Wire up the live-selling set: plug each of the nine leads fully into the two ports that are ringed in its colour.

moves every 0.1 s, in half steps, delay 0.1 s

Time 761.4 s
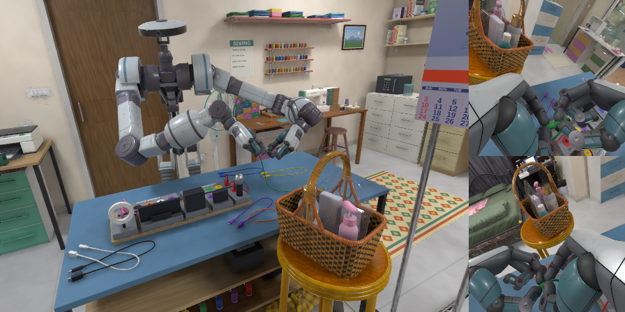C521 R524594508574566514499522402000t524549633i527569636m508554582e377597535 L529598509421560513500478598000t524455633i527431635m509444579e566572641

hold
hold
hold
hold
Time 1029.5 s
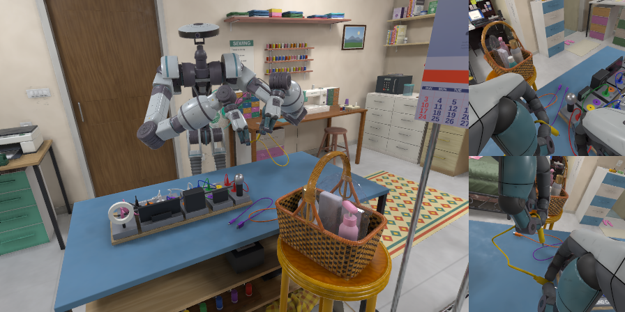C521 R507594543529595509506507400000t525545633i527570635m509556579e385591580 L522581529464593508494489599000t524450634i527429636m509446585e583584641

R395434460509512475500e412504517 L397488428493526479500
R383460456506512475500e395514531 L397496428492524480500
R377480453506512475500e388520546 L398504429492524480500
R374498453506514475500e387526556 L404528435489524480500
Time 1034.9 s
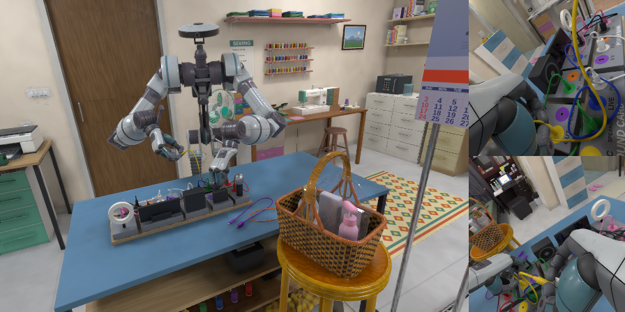C521 R436599516580560501484522404000t525545633i527569635m509556579e326606622 L478629497502600494541505591000t524451633i528429635m509446584e550594617

hold
L500514500t502493497i501507498m500499497
L500508500
L501502499
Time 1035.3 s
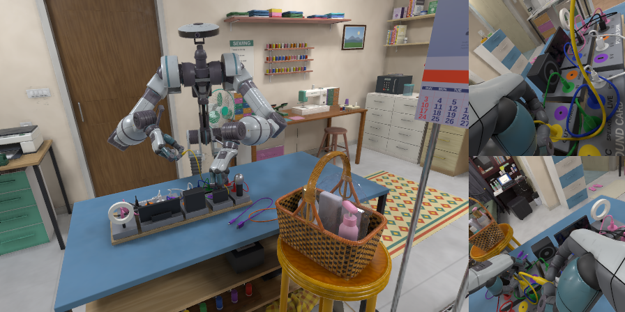C521 R436599516580560501484522404000t525545633i527569635m509556579e326606622 L478630497502600494541504591000t523451633i527429635m509444581e550595617

L500498500
L500498500
hold
R500500500
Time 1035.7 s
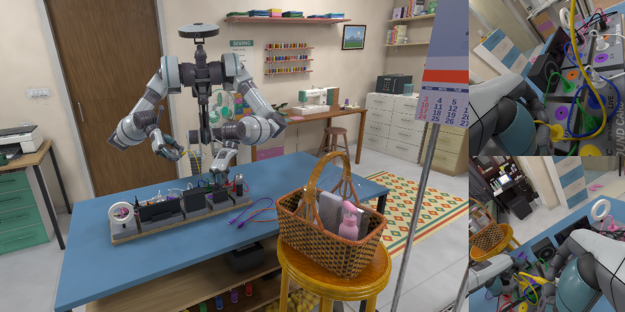C521 R436599515580560501484522404000t525545633i527569635m509556579e326606622 L479630497503600495541504591000t524451633i528430635m509444580e550594617

Lm500500499
hold
L500498500
L500496500
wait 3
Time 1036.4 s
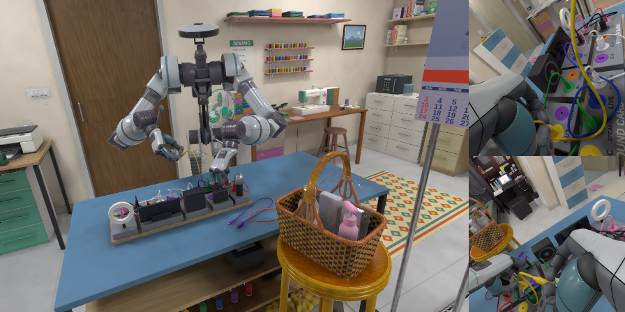C521 R436599515580560501484522404000t525545633i527569635m509556579e326606621 L479630497503600495541504591000t524451633i528430635m509444579e550594617

Rt500504499 Lt501497498i500502498m500501503
Lt501505499i499496499m500502508
Lt501511500i499491500m500500510
Lt501511500i499491501m499499509
Li499494501m499500507
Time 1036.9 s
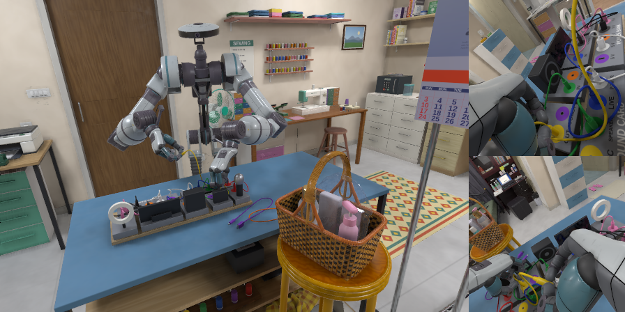C521 R436599515580560501484522404000t525545633i527569635m509556579e326606621 L479629497503600494541504591000t524455633i527427635m509446586e550594617

Lt500503500
hold
hold
hold
L500498500m501499500
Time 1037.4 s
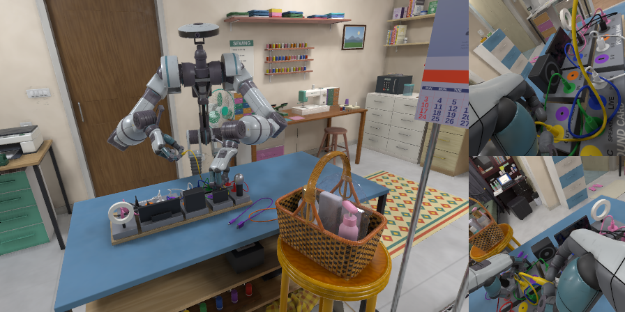C521 R436599515580560501484522404000t525545633i527569635m509556579e326606622 L479629497503600494541504591009t524463633i526421636m508446593e550594617

L500482500
L499462501
L492434506
L483416511503498503500m499500500
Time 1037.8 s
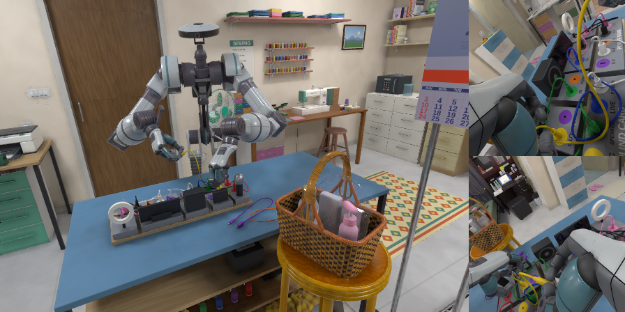C521 R436599515580560501484522404000t525545633i527569635m509556579e326606622 L478624497503600494541504591010t524463633i526421636m509445593e550593616

L472410514513492516500e496472473
L465422518527484530500
L459438521537480543500
L458442523538476550500
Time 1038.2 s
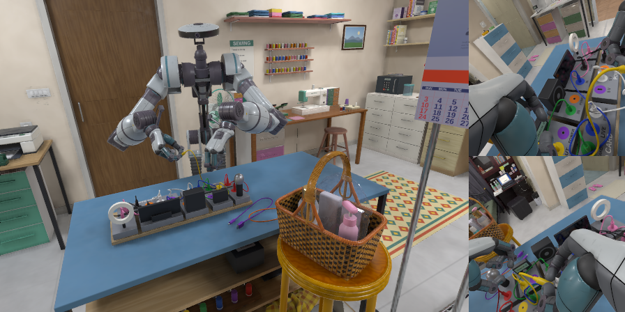C521 R436599515580560501484522404000t525545633i527569635m509556579e326606622 L472607501489599505534499594010t524463633i526421636m508445593e549588612

L458448525535476552500
L456450527534476554500
L455452528531476554500
L450458530527478552500
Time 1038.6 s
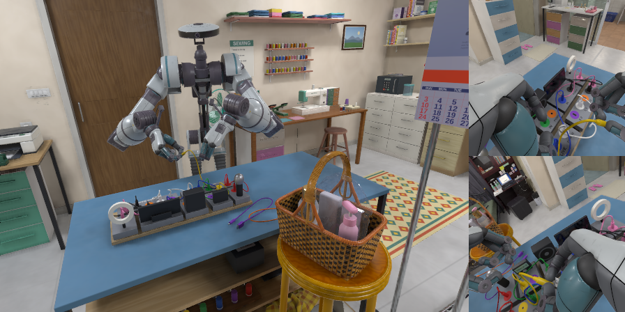C521 R436599515580560501484522404000t525545633i527569635m509556579e326606621 L461596507452584523521485597010t524463633i526421636m508445593e544592611

L443472531518484538500
L438486531508492520500
L449502523503498506500
L466514514
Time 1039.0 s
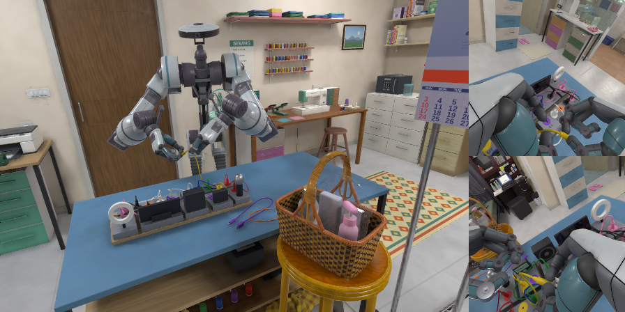C521 R436599515580560501484522404000t525545633i527569635m509556579e326606621 L449590513432569525515479597010t524463633i526421636m508445593e538600615

L483514506
hold
hold
hold
hold
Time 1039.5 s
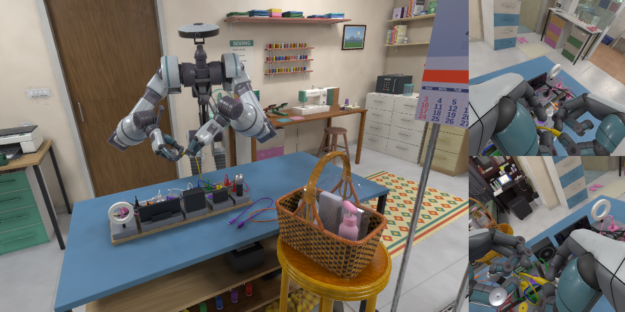C521 R436599515580560501484522404000t525545633i527569635m509556579e326606621 L446592514432569526515479596010t524463633i526421636m508445593e536602615

L496506501501498501500
L490512504500498503500
L486516506
L484514504500500503500
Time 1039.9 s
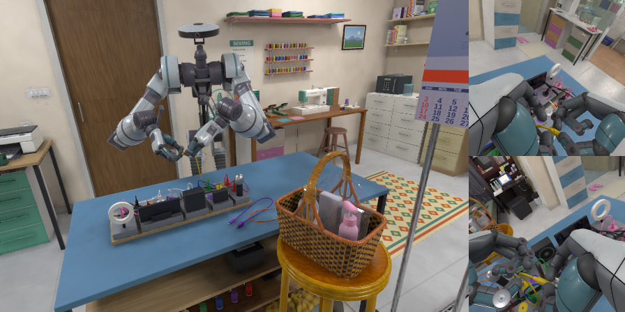C521 R436599515580560501484522404000t525545633i527569635m509556579e326606621 L444593514431568525515479597010t524463633i526421636m508445593e535603616

L486512506501500501500
L490510504
L494504503
hold
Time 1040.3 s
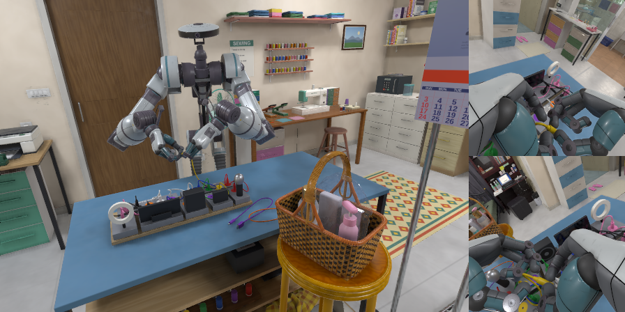C521 R436599515580560501484522404000t525545633i527569635m509556579e326606621 L442596515431567526515478596010t524463633i526421636m508445593e534604617

Lm501500500
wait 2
Lt500497500i501504500
Lt500495500i501505500m499500500
Li501505500
Li500505500
